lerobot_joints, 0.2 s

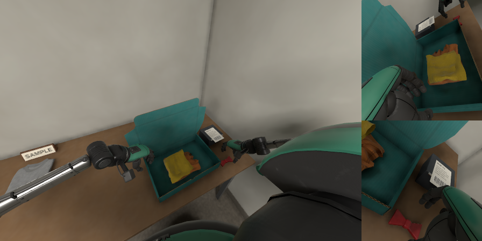R joints 46 95 -99 107 10 -13 80, 304 -457 79, -4 0 -100, 100 0 -4, 70, tips 15 6 125, 24 91 125, 6 91 126, -10 40 66, -21 39 60. L joints 60 40 -84 112 57 -49 9, 385 -15 193, 1 0 -100, -43 90 0, 31, tips 15 -24 124, 21 -70 125, 4 -70 125, -12 -71 121, -28 -72 109. Torso joints 421. Base. Head -26 41. Camera 78 -37 688, 67 -33 -66, -43 -90 0
{"right_j1.pos": 45.6, "right_j2.pos": 94.7, "right_j3.pos": -98.5, "right_j4.pos": 107.4, "right_j5.pos": 9.8, "right_j6.pos": -13.1, "right_j7.pos": 79.7, "right_grip.pos": 73, "right_thumb_x.pos": 15.1, "right_thumb_y.pos": 6.0, "right_thumb_z.pos": 124.7, "right_index_x.pos": 23.6, "right_index_y.pos": 90.9, "right_index_z.pos": 125.4, "right_middle_x.pos": 5.9, "right_middle_y.pos": 90.5, "right_middle_z.pos": 125.5, "right_ring_x.pos": -9.9, "right_ring_y.pos": 39.7, "right_ring_z.pos": 66.2, "right_little_x.pos": -21.3, "right_little_y.pos": 38.9, "right_little_z.pos": 59.7, "left_j1.pos": 59.7, "left_j2.pos": 39.9, "left_j3.pos": -83.9, "left_j4.pos": 111.6, "left_j5.pos": 57.1, "left_j6.pos": -49.1, "left_j7.pos": 9.2, "left_grip.pos": 33, "left_thumb_x.pos": 15.1, "left_thumb_y.pos": -23.7, "left_thumb_z.pos": 124.1, "left_index_x.pos": 20.8, "left_index_y.pos": -69.8, "left_index_z.pos": 125.3, "left_middle_x.pos": 3.6, "left_middle_y.pos": -70.3, "left_middle_z.pos": 125.3, "left_ring_x.pos": -12.5, "left_ring_y.pos": -70.5, "left_ring_z.pos": 121.4, "left_little_x.pos": -27.6, "left_little_y.pos": -72.4, "left_little_z.pos": 109.0, "t1.pos": 420.9, "forward.pos": 0.0, "left.pos": 0.0, "turn_left.pos": 0.0, "pan.pos": -25.7, "tilt.pos": 41.2}

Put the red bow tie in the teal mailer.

{"right_j1.pos": 46.1, "right_j2.pos": 93.0, "right_j3.pos": -99.8, "right_j4.pos": 105.6, "right_j5.pos": 6.2, "right_j6.pos": -12.8, "right_j7.pos": 83.3, "right_grip.pos": 51, "right_thumb_x.pos": 15.1, "right_thumb_y.pos": 17.0, "right_thumb_z.pos": 124.7, "right_index_x.pos": 23.6, "right_index_y.pos": 78.9, "right_index_z.pos": 125.4, "right_middle_x.pos": 5.9, "right_middle_y.pos": 78.5, "right_middle_z.pos": 125.5, "right_ring_x.pos": -9.9, "right_ring_y.pos": 39.8, "right_ring_z.pos": 66.1, "right_little_x.pos": -20.9, "right_little_y.pos": 38.9, "right_little_z.pos": 59.2, "left_j1.pos": 59.7, "left_j2.pos": 39.9, "left_j3.pos": -83.9, "left_j4.pos": 111.5, "left_j5.pos": 57.1, "left_j6.pos": -49.1, "left_j7.pos": 9.1, "left_grip.pos": 33, "left_thumb_x.pos": 15.0, "left_thumb_y.pos": -23.8, "left_thumb_z.pos": 124.1, "left_index_x.pos": 20.8, "left_index_y.pos": -70.4, "left_index_z.pos": 125.7, "left_middle_x.pos": 3.7, "left_middle_y.pos": -70.7, "left_middle_z.pos": 125.3, "left_ring_x.pos": -12.5, "left_ring_y.pos": -69.9, "left_ring_z.pos": 121.3, "left_little_x.pos": -27.6, "left_little_y.pos": -72.6, "left_little_z.pos": 109.0, "t1.pos": 420.9, "forward.pos": 0.0, "left.pos": -0.1, "turn_left.pos": 0.0, "pan.pos": -25.8, "tilt.pos": 41.2}
